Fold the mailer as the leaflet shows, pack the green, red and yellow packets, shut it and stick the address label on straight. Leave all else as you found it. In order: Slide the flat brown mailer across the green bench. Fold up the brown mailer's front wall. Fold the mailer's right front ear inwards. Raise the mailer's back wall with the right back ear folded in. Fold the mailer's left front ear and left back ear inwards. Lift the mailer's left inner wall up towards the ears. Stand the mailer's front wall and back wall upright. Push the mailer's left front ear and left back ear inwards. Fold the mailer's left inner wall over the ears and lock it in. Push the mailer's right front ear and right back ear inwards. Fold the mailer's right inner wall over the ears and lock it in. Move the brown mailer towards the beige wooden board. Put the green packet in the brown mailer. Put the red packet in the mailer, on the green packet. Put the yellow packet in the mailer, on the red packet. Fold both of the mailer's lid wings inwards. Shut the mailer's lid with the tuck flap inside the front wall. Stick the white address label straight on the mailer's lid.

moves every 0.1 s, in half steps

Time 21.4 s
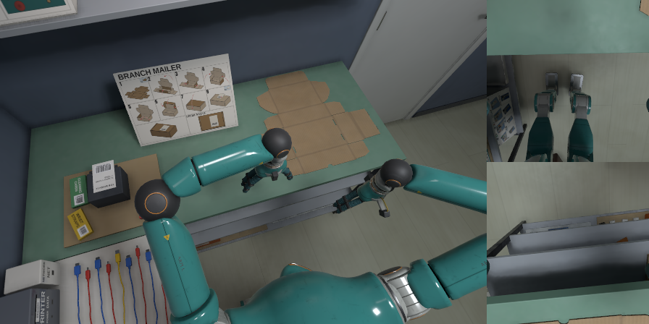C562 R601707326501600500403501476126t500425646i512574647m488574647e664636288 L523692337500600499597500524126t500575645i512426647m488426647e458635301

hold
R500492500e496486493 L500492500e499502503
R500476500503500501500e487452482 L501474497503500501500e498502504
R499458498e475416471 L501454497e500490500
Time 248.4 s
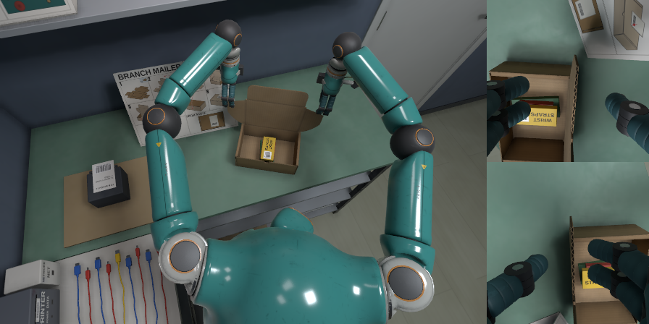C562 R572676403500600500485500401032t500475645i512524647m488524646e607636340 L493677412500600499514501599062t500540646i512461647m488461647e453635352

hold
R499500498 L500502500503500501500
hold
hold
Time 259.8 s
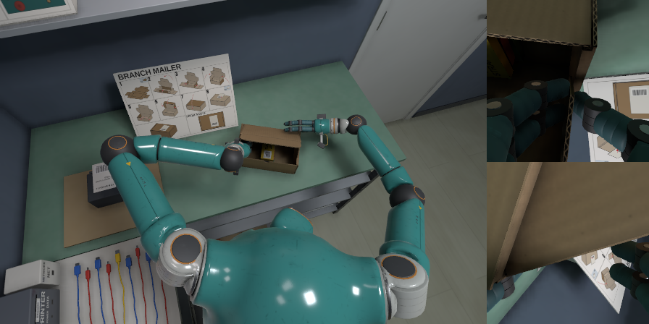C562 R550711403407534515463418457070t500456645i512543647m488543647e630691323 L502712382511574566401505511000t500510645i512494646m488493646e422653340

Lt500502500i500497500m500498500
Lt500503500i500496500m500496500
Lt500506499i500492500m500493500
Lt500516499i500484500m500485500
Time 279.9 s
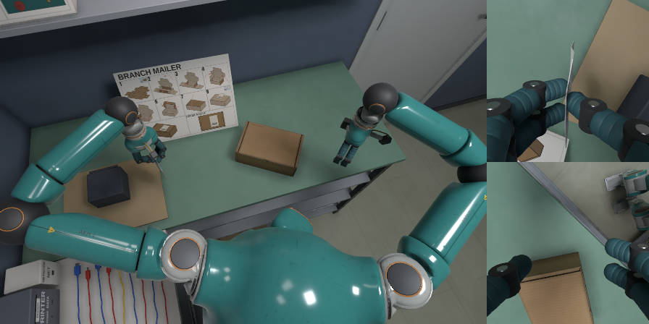C562 R581673356500600500457500410060t500461646i512538647m488538647e643636320 L436685353504600500418503443000t500506645i512493646m488493646e395629289

L600500531509570499500e523492570
L600502531510570501500e528488574
L600500533511570503500
L600502531511570503500
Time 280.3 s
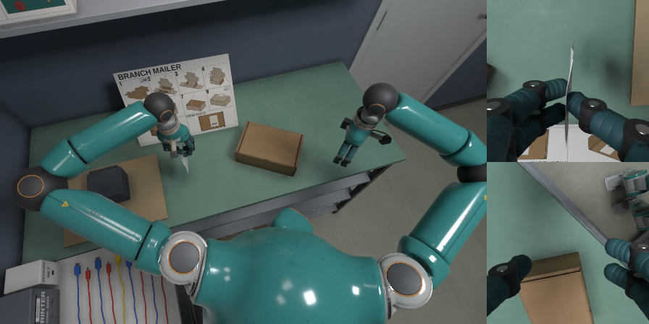C562 R581673356500600500457500410060t500461646i512538647m488538647e643636320 L458685360504600505400505493000t500506645i512493646m488493646e401627306

L600500531511570503500
L600500531512570504500
L600502531510570505500
L600502531510570505500i500508496e565494573
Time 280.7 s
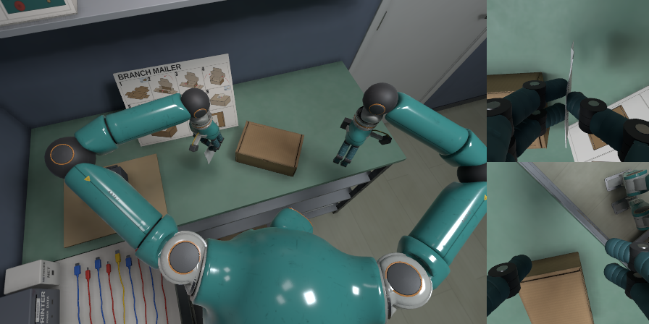C562 R581673356500600500457500410060t500461646i512538647m488538647e643636320 L479686367505599510410500544000t500506645i512493646m488493646e412627324

L600502531511570507500
L600500531512570509500
L599500529512568509500
L599500532511568510500
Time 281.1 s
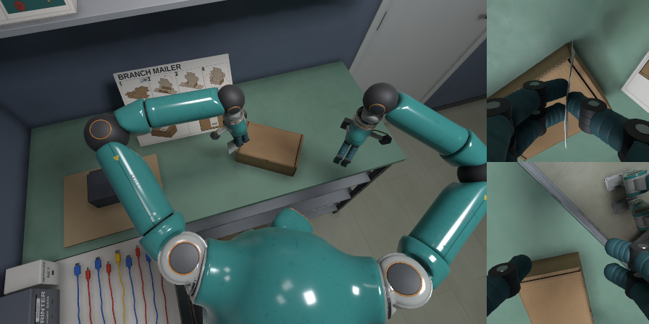C562 R581673356500600500457500410060t500461646i512538647m488538647e643636320 L501686374505599515445490583000t500506645i512493646m488493646e428627338

L599500532511570510500e586502546
L600502531512570512500e588500541
L599500529513568513500e591502534
L599504529513568513500e594508532
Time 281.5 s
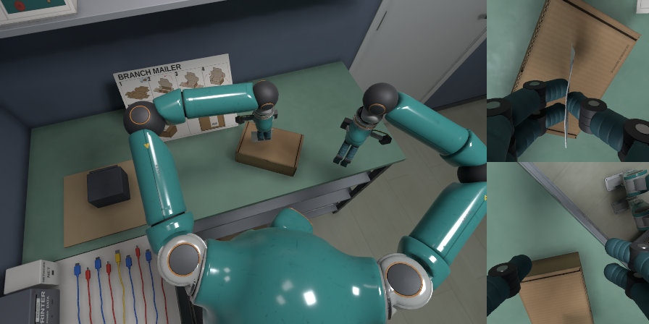C562 R581673356500600500457500410060t500461646i512538647m488538647e643636320 L523686381505598520494481598000t500506645i512493646m488493646e448628348

L594496528512564512500e585504521
L557502517507542508500
L520500506504516502500t500492497i500507497m500508497
hold
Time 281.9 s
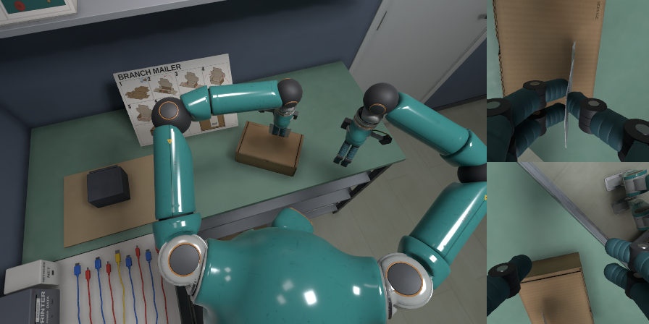C562 R581673356500600500457500410060t500461646i512538647m488538647e643636320 L536686385506597523526476594000t500506645i512493646m488493646e460628351

hold
hold
hold
R481528526500496512500t500509500i500491500m500492500e498502504 L502520515516500495500t500484492i500513494m500514493
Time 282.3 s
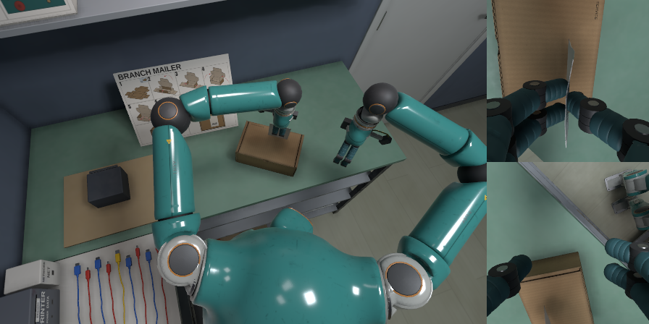C562 R581673356500600500457500410060t500461646i512538647m488538647e643636320 L536686385506597523526476594000t500506645i512493646m488493647e460628351

R459554553502494522500t500512500i500488500m500488500e491520512 L503540528528500492500t500475484i500521488m500522487
R451566562502492527500t500501500i500499500m500499500e487542522 L500548516526500493500t500472481i500524486m500524485
R449566563505492527500t500510497i500492498m500492498e485554525 L500542496517500494500i500525486m500525485
R448568557505492527500t500504500i500495500m500496500e483568526 L495550477
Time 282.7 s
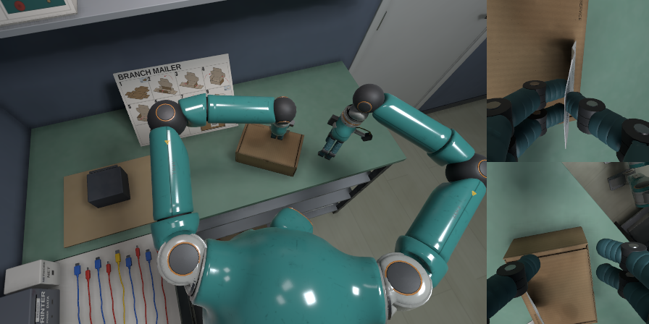C562 R571686368483598501462494408044t500469645i512531647m488531647e640643324 L536695388511591540524459588000t500505644i512493646m488494646e457632352

R447566551505492527500t500510498i500492499m500492499 L491552470497500499500
R446566549505492527500t500520493i500484496m500484496 L490554471490500503500
R447570548505494527500t500498500i500500501m500499500 L491554473484500505500
R455578546508494528500i500504501 L494546475480500505500
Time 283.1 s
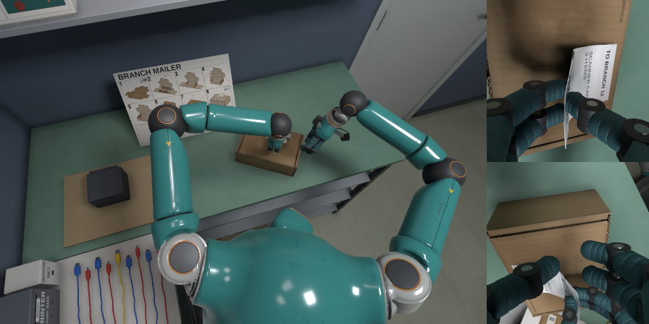C562 R559700379464593502469490405017t500485641i512518645m488518644e636657329 L534707382509593534525464590000t500505644i512494646m488494646e456637353

R467580538507494526500t500489504 L496536481480500505500
R482568525505496516500 L497526488481500507500
R494550509 L499516494484500505500
R500526500501500502500
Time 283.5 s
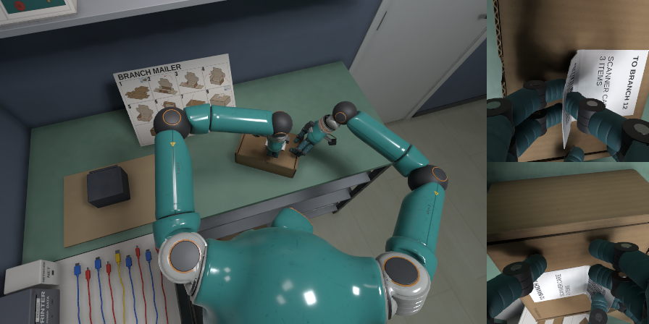C562 R554713385452588504474490404033t500475645i512525646m488525646e634669329 L533712379506597522526478594000t500505644i512494646m488494646e458641354

R501516497 L499506498
Rt500498501
Rt500497501 L500504500
L501502502t500479488i500519490m500519490
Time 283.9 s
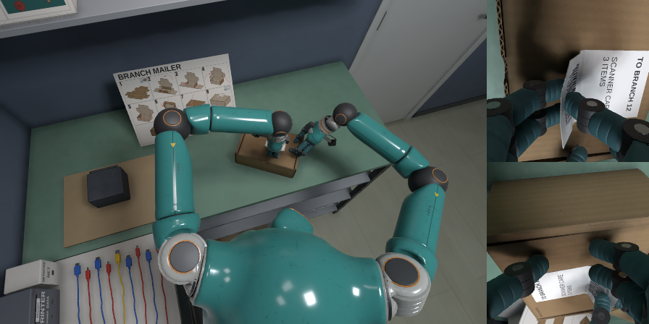C562 R554714385452588505474491404032t500476644i512525646m488525646e634669328 L533712379506598521526479594000t500504644i512493646m488494646e458641354

Rt500496502 L503500512t500493497i500507497m500507497
Rt500495502 L506498525498500501500t500501500i500499500m500499500
L509500534489500504500t500503500i500498500m500499500
Rt500495502 L510504536478500506500t500504500i500497500m500498500
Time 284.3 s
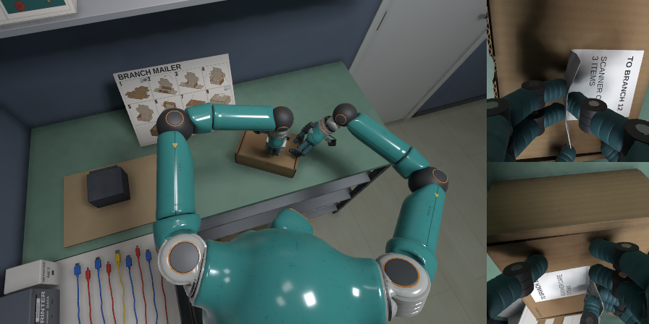C562 R554714385452588505474491404033t500475645i512525646m488525646e634669328 L534712382504598517526482595000t500507644i512493645m488491647e461642354

L507510526467500508500t500503500i500495501m500497500
L503514517464500510500t500513500i500486501m500488499
R501514497 L502518511466500509500t500521501i500474501m500478499
Rt500494502 L500516504472500508500t500522501i500466502m500479500
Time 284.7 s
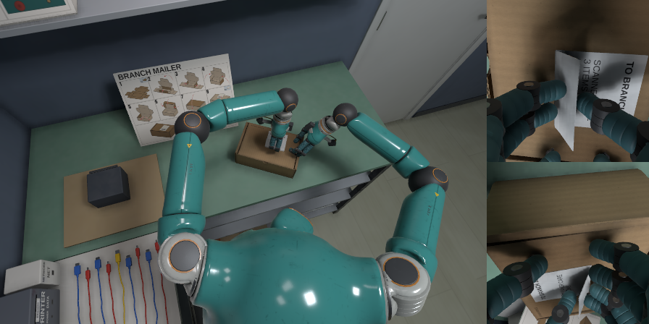C562 R554714385452588505474491404033t500475645i512525646m488525646e634669329 L535714386498600492526508596018t500519645i512489642m488480646e471647355

Rt500494503 L500512500483500506500i500463503
Rt500493503 L499512498492500502500i500465503m500495500
Rt500493503 Lt500505501i500478500
Lt500507501i500485500m500502500
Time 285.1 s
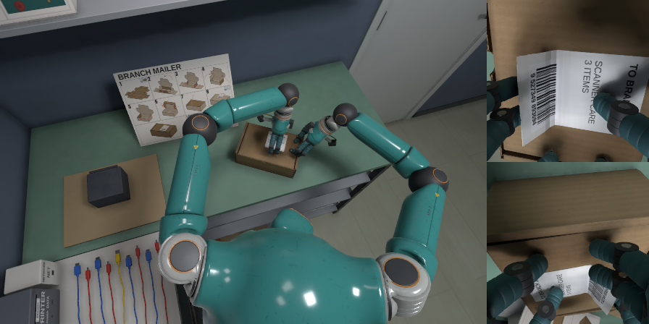C562 R554713385452588505474491404033t500475646i512525646m488525646e634669328 L535714386496599485526515595053t500530644i512453645m488466646e474648355

Rt500493502 Lt500501501i500500501m500501500
Rt500493502 Lt500491499i500514501m500508499
Rt500492502 L499510498t500486497i500518500m500512498
L496508489503500501500t500497500i500509500m500503500e487492501
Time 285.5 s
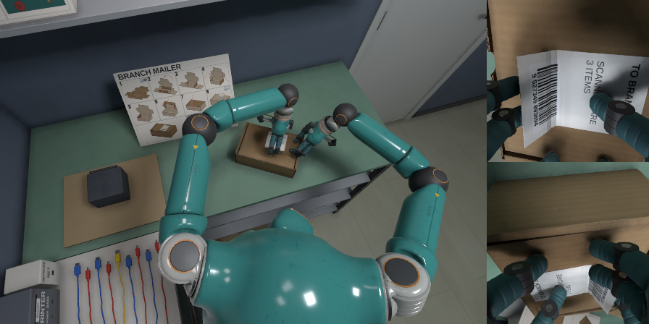C562 R554713385452588505474491404034t500474646i512525646m488525646e634669328 L535714385496599485526516595042t500523643i512460646m488469646e474649356

L493502481506500499500t500521503i500491501m500485502e472484500
L494498478506500499500t500535503i500479501m500472501
L493500481t500534501i500481500m500474500
L495504491t500533498
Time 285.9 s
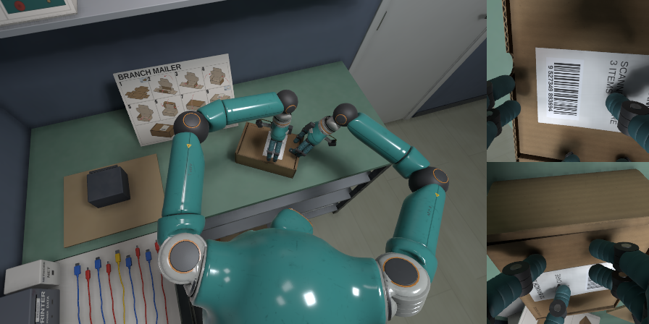C562 R554713384452588505474491404035t500473646i512525646m488525646e634669329 L534714380497599489526511596082t500546646i512446647m488448648e469646355

Rt500493501 Lt500526497
Lt500519497
hold
Lt500504499
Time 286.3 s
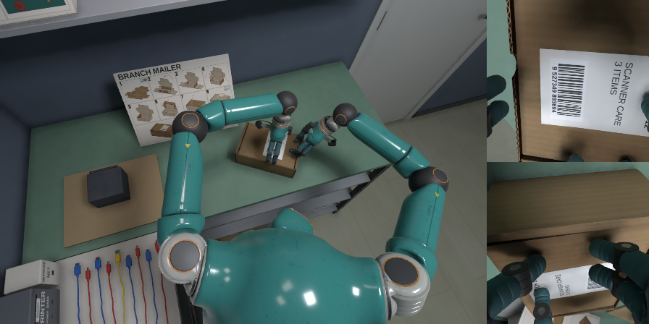C562 R554713385452588505474491404035t500473645i512525646m488525646e634669329 L534714380497599489526511596111t500570643i512442647m488442647e468646355

Lt500499500
L499502503t500490502i500504500m500503500
L499486503506500499500t500481503i500512500m500511500
L499472503512500497500t500481503i500512500m500511500
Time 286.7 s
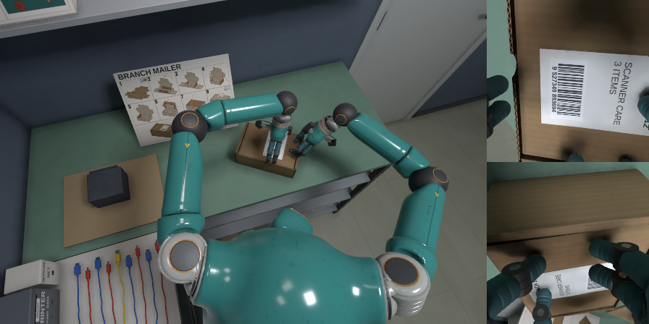C562 R554713385452588505474491404035t500474645i512525646m488525646e634669329 L534713380497600491526509596099t500562644i512447647m488446647e467645355

L502476508510500497500t500488501i500512500m500511500
L504494514503500498500t500494500i500512500m500511500
Rt500493502 L504504519502500499500t500495500i500512500m500512500
L504504519504500500500t500493500i500512500m500512500
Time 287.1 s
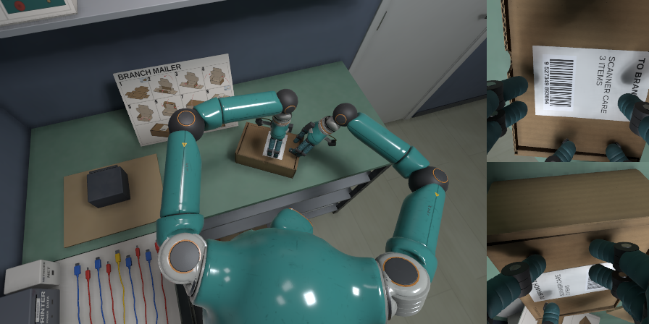C562 R554713385452588505474491404035t500473645i512525646m488525646e634669329 L534710382499600496526504596072t500550646i512462647m488460647e467643355

L503504517t500491500i500512500m500512500
L503504517502500499500t500490500i500512500m500512500
L504504519503500498500t500489500i500512500m500512500
L505506516t500488500i500512500m500513500
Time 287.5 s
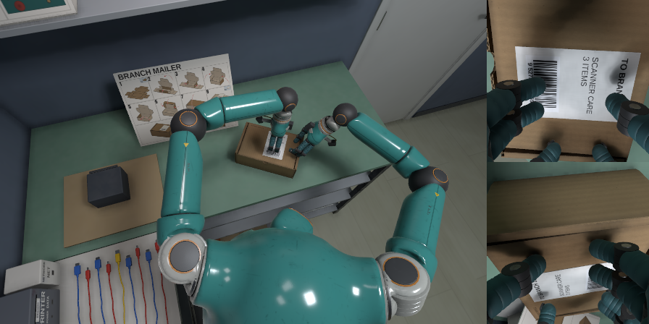C562 R554713385452588505474491404035t500473645i512525646m488525646e634669329 L535710386500600499526501596046t500538646i512476647m488474647e468644355

L503516510t500488500i500505500m500506500
L500528504t500488500i500505500m500506500
L499530503t500488500
L501524502t500497499i500504499m500505499
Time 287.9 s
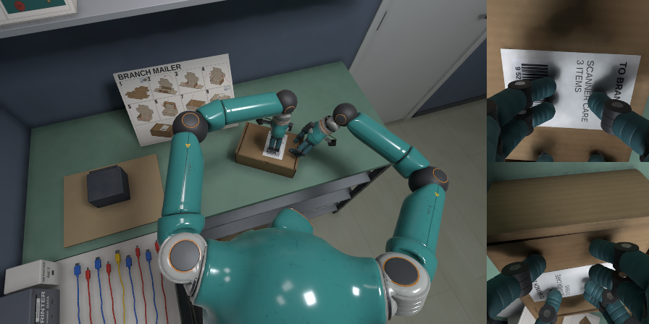C562 R554713385452588505474491404035t500473645i512525646m488525646e634669329 L535715387500600500526500596024t500523646i512483647m488483647e468646356

Rt500494502 L501514502t500487495i500511496m500512496
Lt500478490i500518492m500519492
L499512498498500501500t500472486i500521490m500521490
Lt500483492i500513494m500512494e502494499
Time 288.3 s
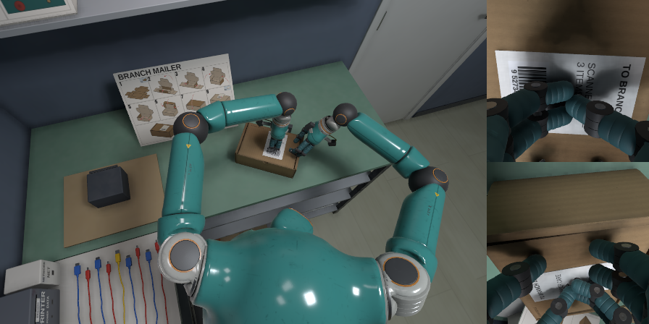C562 R554713385452588505474491404034t500474645i512525646m488525646e634669329 L535717387500600500526500596000t500505638i512498641m488499641e468647356

Lt500512508i500486506m500485506
Lm500485506
Rt500494502 Lt500512506
Lt500510504i500490503m500491503
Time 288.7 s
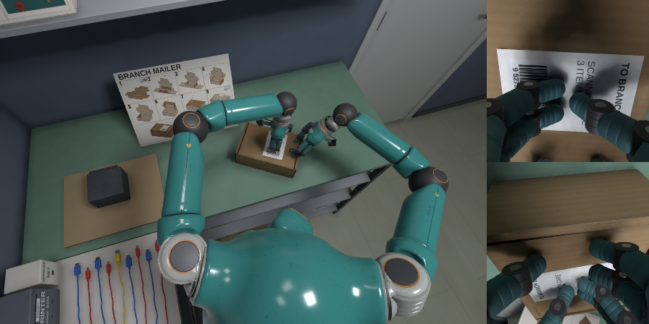C562 R554713385452588505474491404035t500473645i512525646m488525646e634669328 L536716387500600500526500596005t500511643i512489645m488488645e469646355

L499508503t500517503i500485502m500485502
Lt500528502i500474501m500475501
Lt500539500i500465499m500465499
Lt500546497i500459496m500459496
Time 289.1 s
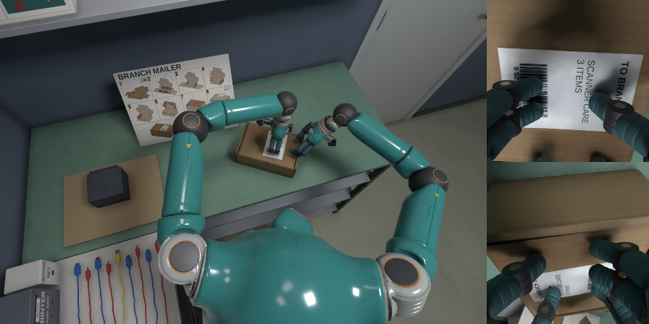C562 R554713385452588505474491404035t500473645i512525646m488525646e634669328 L536715386500600500526500596049t500532644i512466646m488466646e469646355

Rt500495502 Lt500544494i500462494m500461494
Lt500533493i500482497m500472494
Lt500511498i500500501m500495500
Lt500497502i500512504m500513504
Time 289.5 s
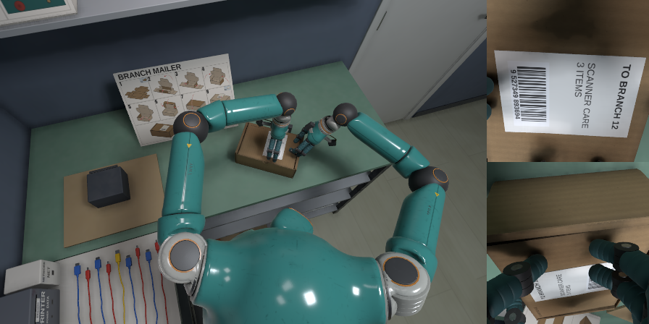C562 R554713385452588505474491404034t500474645i512525646m488525646e634669329 L536717387500600500526500596126t500575639i512435643m488430641e469646356

Lt500482506i500512504m500517505
Lt500482505i500510502m500513503
Lt500481504i500512502m500511502
L500504500t500468502i500521501m500520501
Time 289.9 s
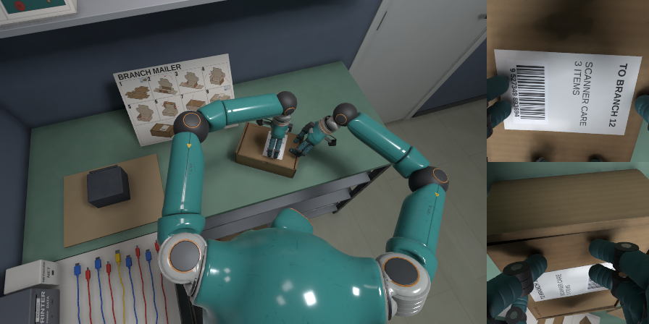C562 R554713385452588505474491404034t500474646i512525646m488525646e634669328 L536716387500600500526500597102t500564644i512445646m488445646e469646355

Lt500455498i500531499m500530499
hold
Lm500529499
hold
Lt500459498i500528499m500527500
Lt500462499i500526500m500525500
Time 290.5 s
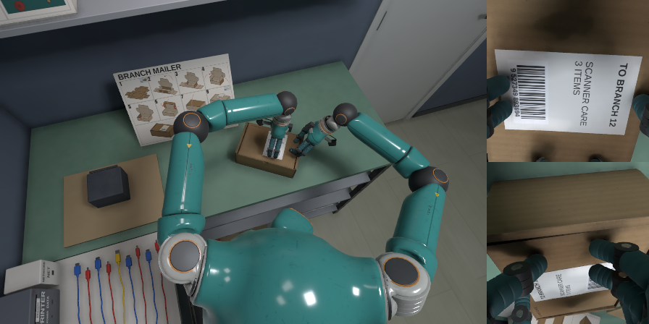C562 R554713385452588505474491404034t500474646i512525646m488525646e634669329 L536716387500600500526500596100t500563645i512445647m488445647e469646355

Lt500465499i500523500m500522500
L500500504503500501500t500468500i500521500m500520500
L503494512506500499500
Rt500495501 L503498517510500497500t500480499m500516500
L504504514514498496500t500502501i500505500m500505500
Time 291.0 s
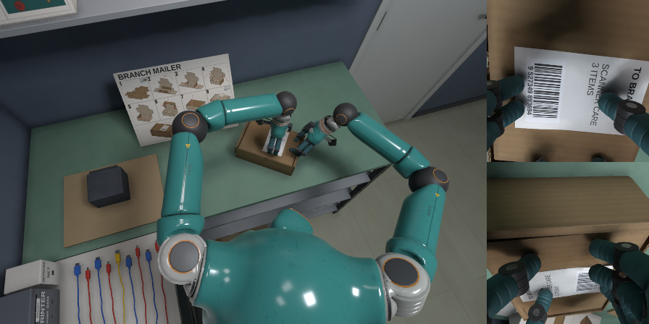C562 R554713385452588506474492404040t500468647i512525646m488525646e634669328 L535715388501600504527496596059t500533645i512458647m488457647e468645355

Rt500501500 L504508507514498496500t500520500i500489499m500490499
Rt500502500 Li500487499m500489499
Rt500504500 Lt500513499i500487499m500489499
Rt500504500 Li500488499m500491500
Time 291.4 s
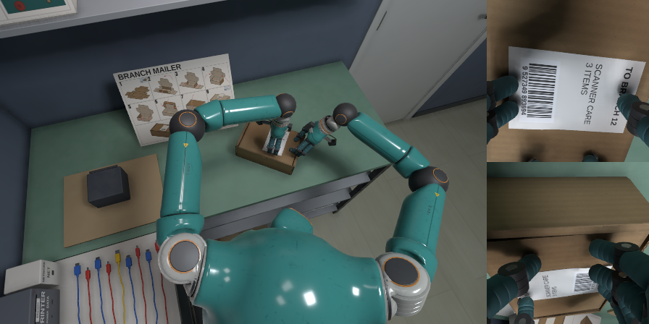C562 R554713385452588506474492404039t500469646i512525646m488525646e634669328 L536715390502600510526490596083t500551645i512452646m488450646e467644355

Rt500504500 Lm500492500
Rt500504500 Li500489499m500492500
L502510496502500499500i500493500
R500500500500500500500t500505500 L501500502500500500500i500499500
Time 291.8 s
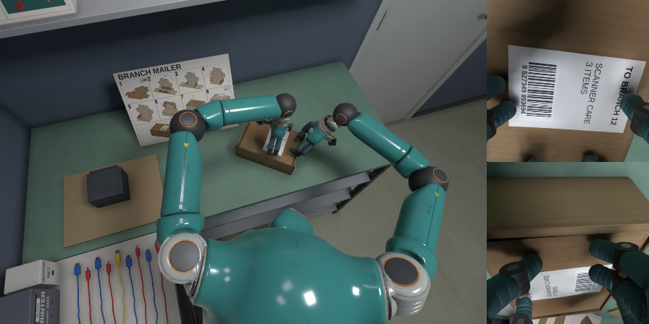C562 R554713385452588506474492404038t500470646i512525646m488525646e634669328 L536715390502600509526491596091t500553645i512441646m488449646e467644355

Rt500506500 Li500505501m500492501
R500500500 Li500507501
hold
Rt500499499 Li500503500m500504500
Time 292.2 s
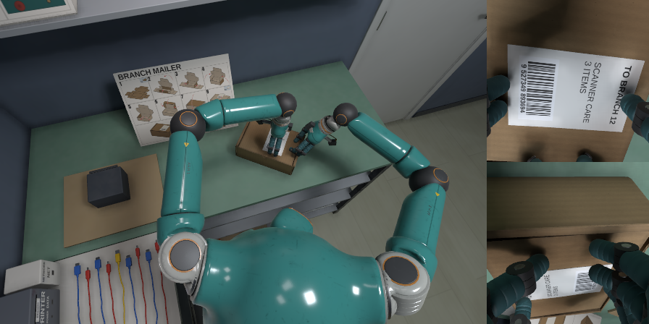C562 R554713385452588506474492404032t500476646i512525646m488525646e635669328 L536714390502600509526491596092t500553645i512446647m488441647e467644355

Li500502500m500506500
Rt500498500 Lm500506500
R500504500 L499506498
L500510496502500499500
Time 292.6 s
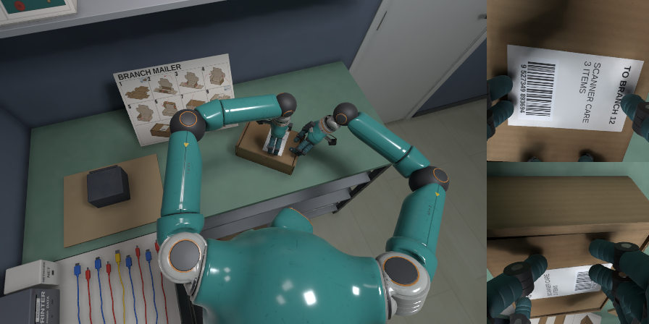C562 R554713385452588506474492404034t500474645i512525646m488525646e634669328 L536714390502600509526490596089t500553645i512448646m488447647e467644355

Rt500499500 L499514494
hold
L499514498500500500500
hold
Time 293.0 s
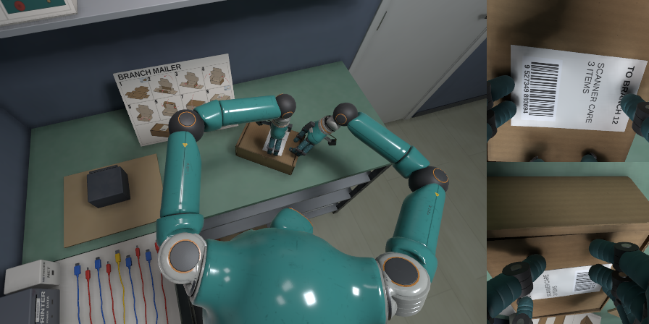C562 R554713385452588506474492404035t500473645i512525646m488525646e634669328 L536714389503599510526490596087t500553645i512449646m488449646e466644355

hold
R501472502 L499484498i500498500
R503440501499500498500 L497452499502498499500
R511416496498502489500 L483414503501488497500i500499500
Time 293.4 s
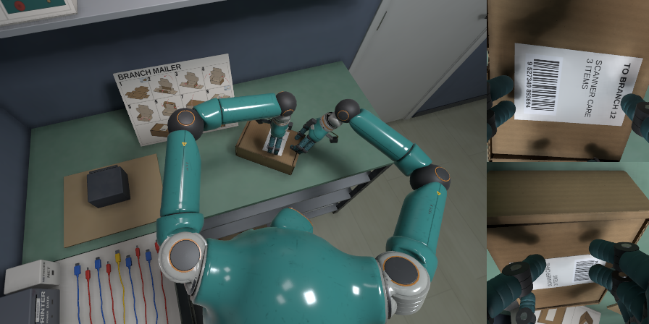C562 R555707386452588506474492404035t500473645i512525646m488525646e635666329 L536710389503599510526490596088t500553645i512448646m488448647e465642355

R522414487494506478500 L464400498497478499500e471444487
R535418472492508475500 L442408481495474499500e451444481
R542428458492508472500 L427426460493472500500e430454477
R547438446492508472500 L419440446493472500500e419462470
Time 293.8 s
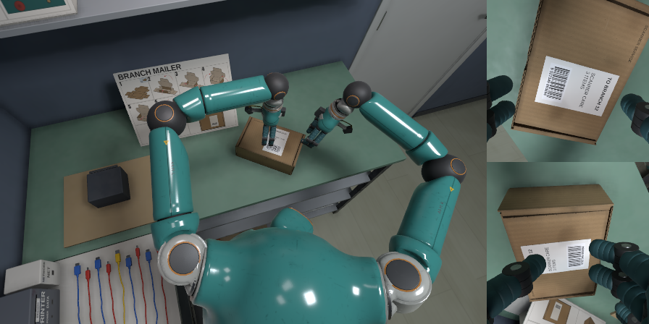C562 R562689380468595504467493406035t500473645i512525646m488525646e635651329 L524690385502600508508492599088t500553645i512448646m488448647e454631351

R548452436493508474500 L415452437491472501500e416468465
R550452432493506474500 L414450435494472501500
R551456430492508472500 L413454433492472502500
R549456431495508473500 L414454435492472502500
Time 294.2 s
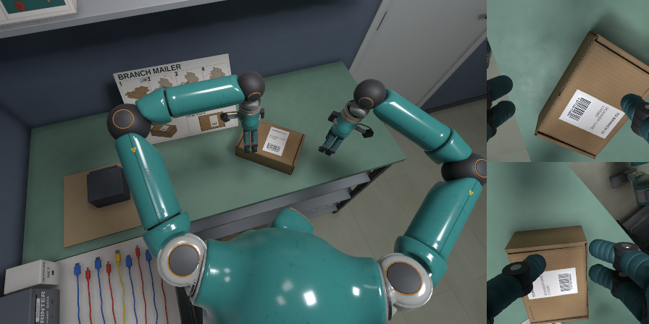C562 R573679366488599502460497408035t500473645i512525646m488525646e640641324 L506679371501600504487497599088t500553645i512448646m488448647e436624342

R547458434496506474500e517448471 L419456439494474501500
R529476459495504484500e509460480 L451474462496484500500
R511492487 L485492486
hold
